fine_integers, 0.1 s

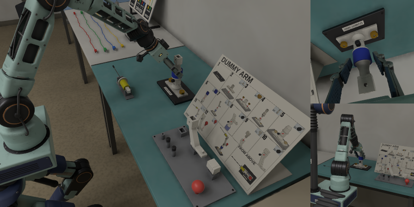R 683 132 121, 62 -4 -78, 7 100 0, 64. Base. Camera 203 -707 716, 32 70 -64, 91 -41 0
68286,13232,12147,846,24670,-313,6365,0,0,0

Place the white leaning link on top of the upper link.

66357,13251,14502,841,24677,-319,6363,4,6,1
